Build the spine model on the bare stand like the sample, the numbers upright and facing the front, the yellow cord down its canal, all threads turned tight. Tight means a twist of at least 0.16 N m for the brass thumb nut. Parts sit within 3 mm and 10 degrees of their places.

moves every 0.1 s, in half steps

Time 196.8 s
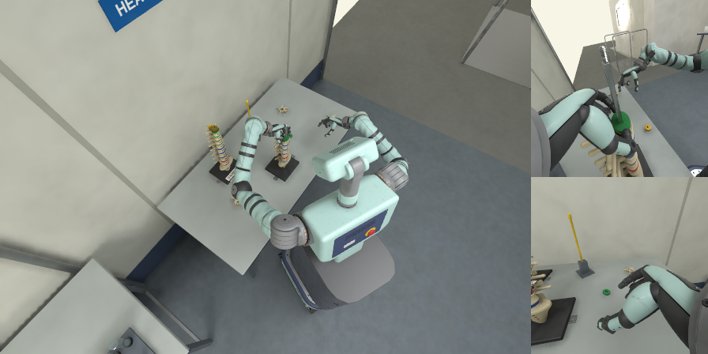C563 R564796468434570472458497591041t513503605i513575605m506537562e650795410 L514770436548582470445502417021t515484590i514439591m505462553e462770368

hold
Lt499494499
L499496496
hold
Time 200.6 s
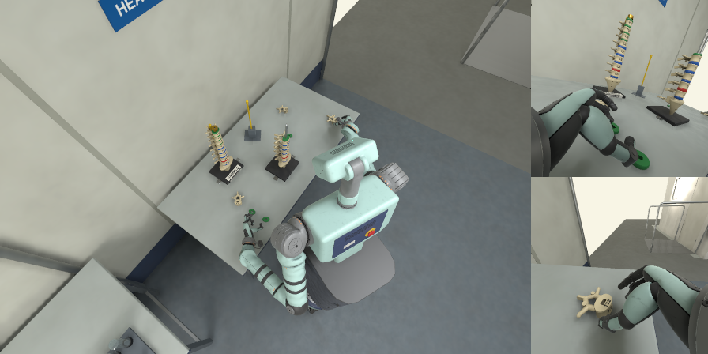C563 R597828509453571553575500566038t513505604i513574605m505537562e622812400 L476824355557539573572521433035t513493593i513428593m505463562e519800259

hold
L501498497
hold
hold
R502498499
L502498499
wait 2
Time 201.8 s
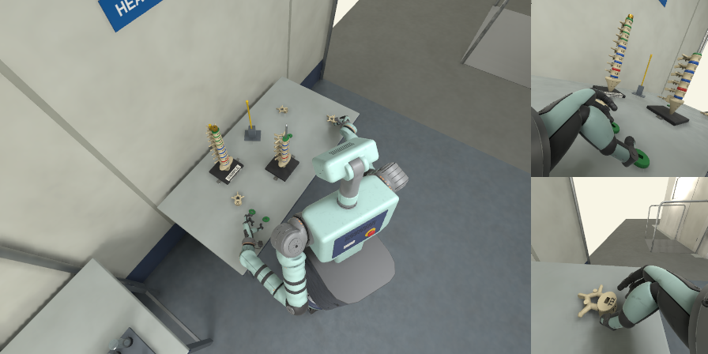C563 R595833512453571553575500566031t513509604i513570605m505537562e620811403 L476824354557539573571520433035t513493593i513428593m505463562e519800259

R493522515t500504500i500495500
R496512508i500495500
Rt500504500i500495500
R500498500t500504500i500495500
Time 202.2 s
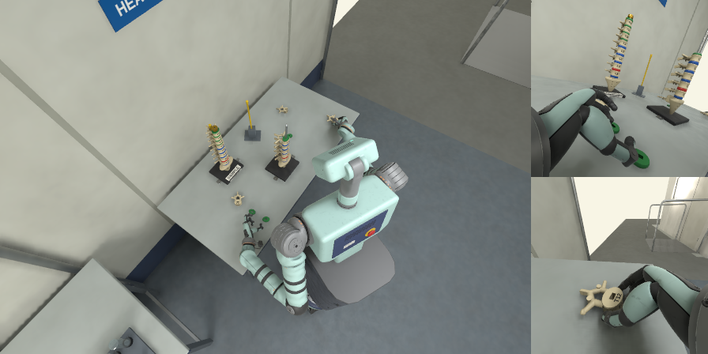C563 R594837515453571553575500566026t513513604i513565605m505537562e619810405 L476824354557539573571520433035t513493593i513428593m505463562e519800258

Rt500499500i500499500
Rt500505499i501494499m500500499
Rt500512498i501488497m500500497
Rt501517497i502484496
Rm500500497
Rt501517497i501485497m500500497
Ri501485497
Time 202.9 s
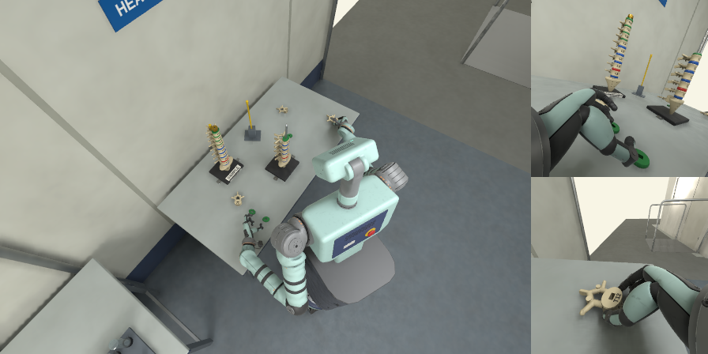C563 R594837515453571553575500566022t513515604i513562605m505537558e619809405 L476824354557539573571520433035t513493593i513428593m505463562e519800258

Rm500500497
R501494497
R502484499
R502470499m500500498
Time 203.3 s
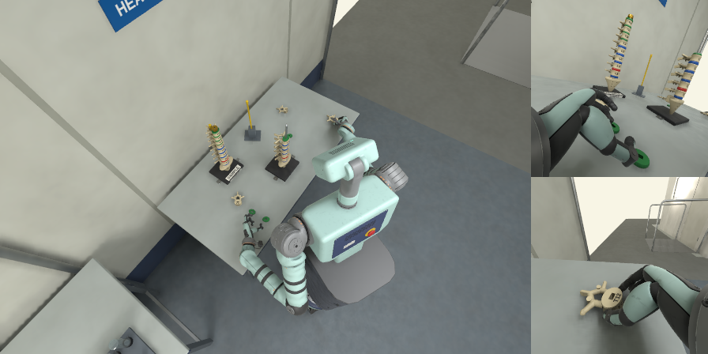C563 R594836515453571553575500566022t513515604i512562605m505537556e619810405 L476824354557539573571520433035t513493593i513428593m505463562e519800258

R502446499500502500500e502494506
R503426498500504500500e498492511
R506404498500508500500m500501498e485490517
R507390500498512501500e474488525
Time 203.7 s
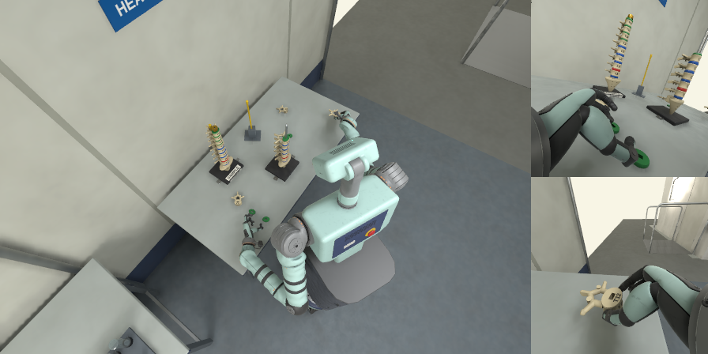C563 R595820515455571555578500563022t513515604i512562605m505537554e618808407 L476824354557539573571520433035t513493593i513428593m505463562e519800259

R507386503497514502500e465480534
R508384504497514502500e461474542
R508382504498514501500e457466547
R506384505498514501500e454458549
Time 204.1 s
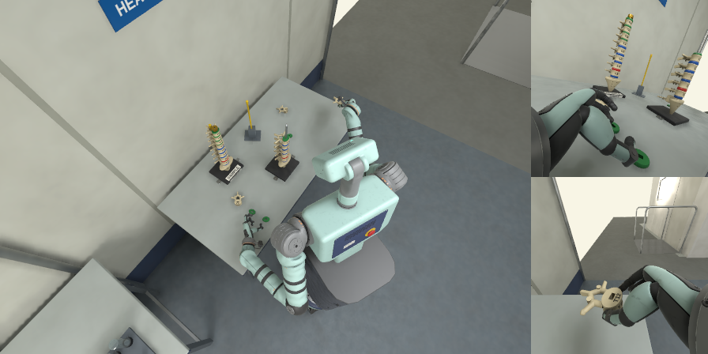C563 R597799516459571557583503556022t513515604i512562605m505538553e610803415 L476824354557539573571520433035t513493593i513428593m505463562e519800259

R506384508498514501500e452448553
R506384508498514501500e453440555
R506384508498514501500e455434555
R504384509499514503500e459424553
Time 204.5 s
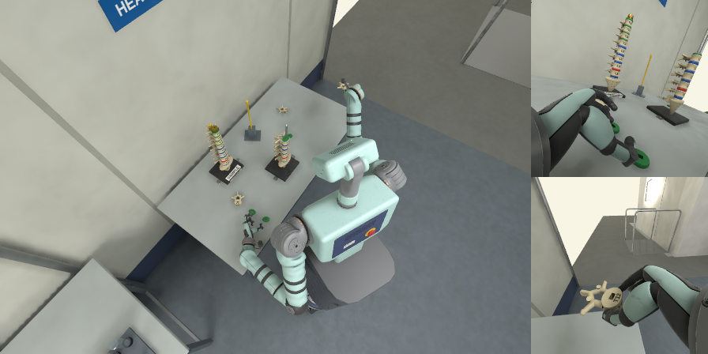C563 R598771518465572560589505546022t513515604i512562605m505538553e599790427 L476824354557539573571520433035t513493593i513428593m505463562e519800259

R505384511499514503500e464416549
R505384511498514501500e470410548
R505390511498514501500e475408541
R504396512499512503500e481410535
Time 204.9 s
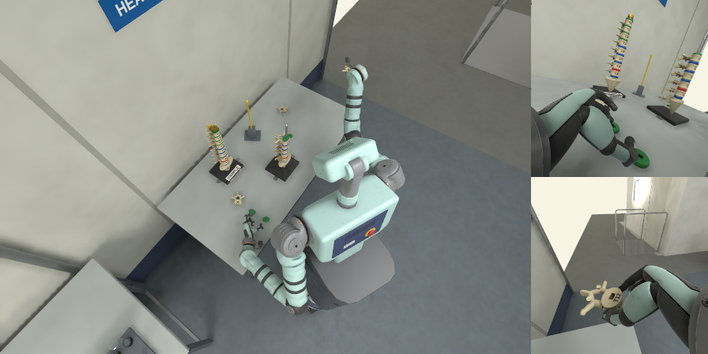C563 R599747521470572562593507536022t513515604i512562605m505538553e592771437 L476824354557539573571520433035t513493593i513428593m505463562e519800259

R502410510499510503500
R501428509500508500500
R502446506501506502500
R502466503501504502500
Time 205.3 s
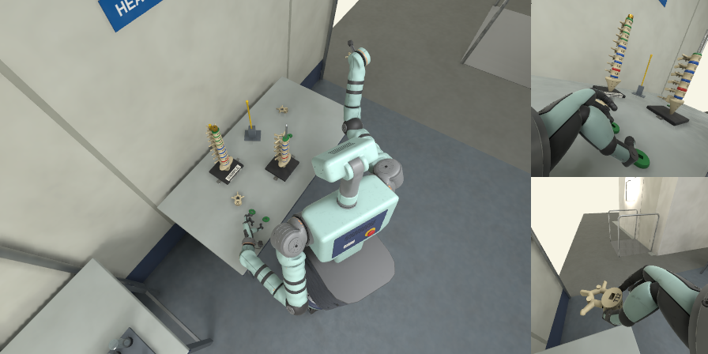C563 R599731524473572563595509530022t513515604i512562605m505538553e590756441 L476824354557539573571520433035t513493593i513428593m505463562e519800258

R503482501
R502492499
hold
hold
hold
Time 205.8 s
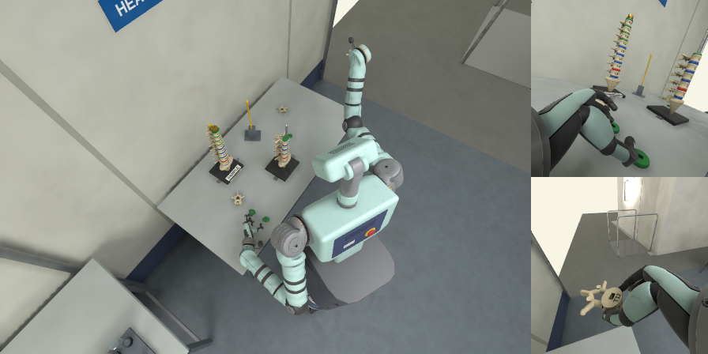C563 R600729524473572564595509529022t513515604i512562605m505538553e590754442 L476824354557539573571520433035t513493593i513428593m505463562e519800258

B496504506
B488512515
B479521526
B471528535
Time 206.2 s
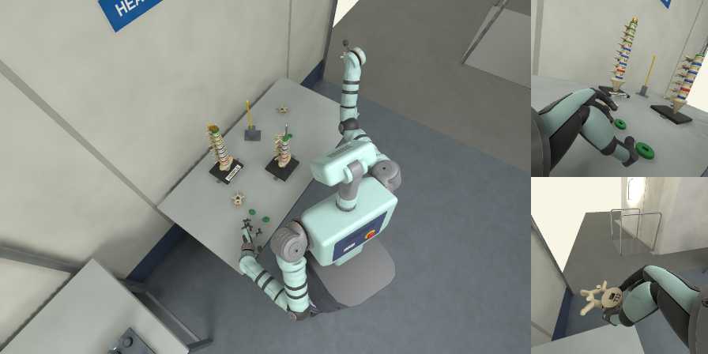C563 R590731520470572562594509534022t513515604i512562605m505538553e582754436 L473824345553540575574520436035t513493593i513428593m505463562e520800250

B464534544
B459539550
L502498499 B456542555
B453544557
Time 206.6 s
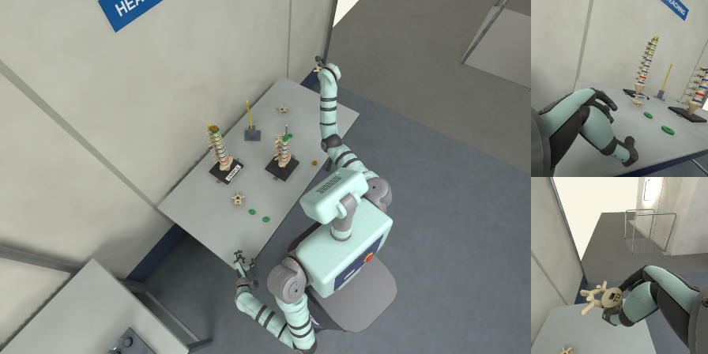C563 R554729496462572558588509547022t513515604i512562605m505538553e560754413 L465824306542539582583520448035t513493593i513428593m505463562e526800220

B453543557
R502496496 B455542555
B459539551
B464534544
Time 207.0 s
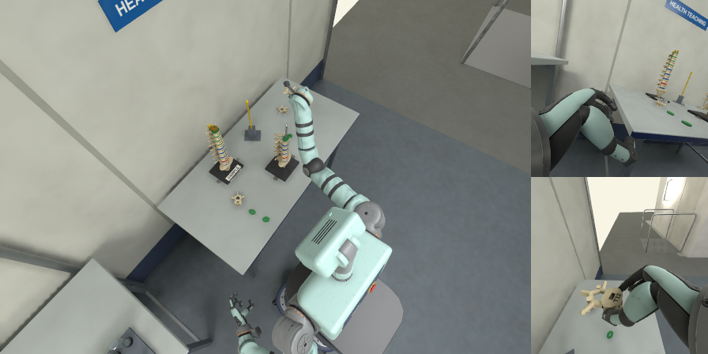C563 R519729463453572551579509561022t513515604i512562605m505538553e539754384 L463824261528539588590521463035t513493593i513428593m505463562e538800188

B471528536
B478521527
B487513517
hold
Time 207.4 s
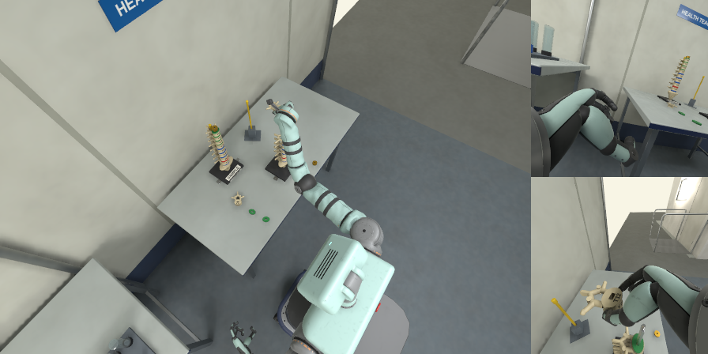C563 R504729446449572547573509567022t513515604i512562605m505538553e530754368 L465825240520539590593521470035t513493593i513428593m505463562e546800172

hold
hold
hold
hold
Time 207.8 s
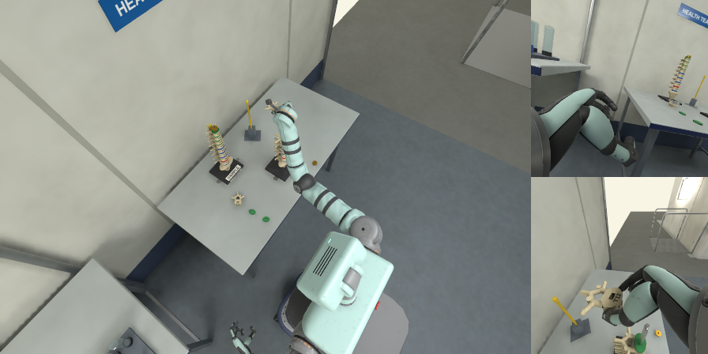C563 R503730447448572546573509568022t513515604i512562605m505538553e530754367 L465824240520539590593520471035t513493593i513428593m505463562e546800172

hold
hold
hold
hold
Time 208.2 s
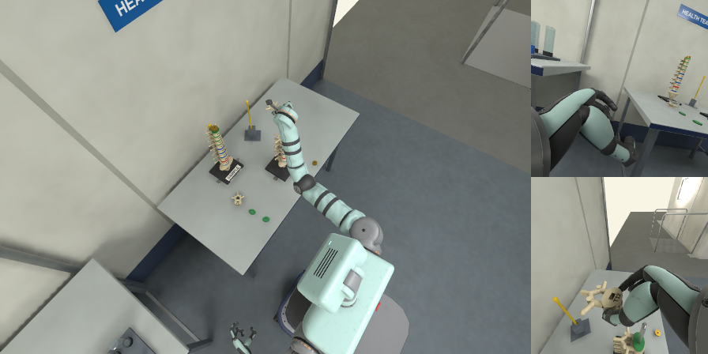C563 R503729446448572546573509568022t513515604i512562605m505538553e530754367 L465824239520539590593520471035t513493593i513428593m505463562e546800172

Rt500516497i503484497
R504496495
R512500489500496500500
R522506482503490501500
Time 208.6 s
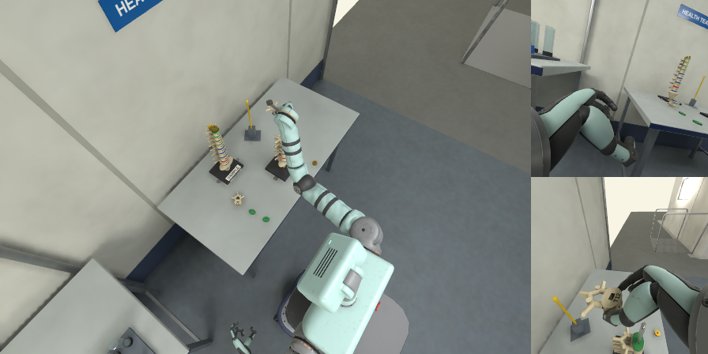C563 R504730445448572546572509569022t511515604i514562606m505538553e530755367 L465824239520539590593520471035t513493593i513428593m505463562e546800172

R535506473506484498500
R544504465508480497500
R541506462510482498500
R535508466509486496500t503516497i501484496
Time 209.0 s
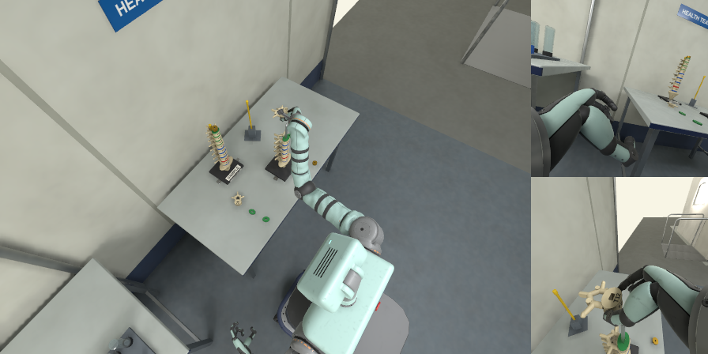C563 R512732438443570543563503578022t511515604i514562606m505538553e531765365 L465824239520539590593520471035t513493593i513428593m505463562e546800172

R520512479505490497500
R509514492502496499500
R503510498
R502500499500500500500
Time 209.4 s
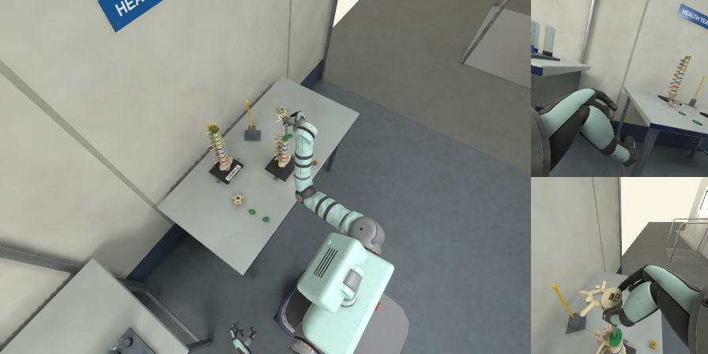C563 R514735436442570542559500581022t512515604i513562605m505538553e532770364 L465824239520539590593520471035t513493593i513428593m505463562e546800172

hold
hold
R501498497
R501502497502502503500e511516502
R502506496506502505500e514524500
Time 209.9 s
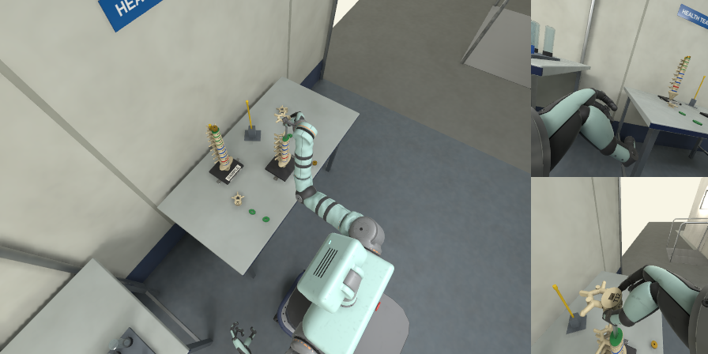C563 R514735436442569543560500580022t512515604i513562605m505538553e533771364 L465824239520539590593520471035t513493593i513428593m505463562e546800172

R503508498
R502508499501500502500
R502508499
R501508497
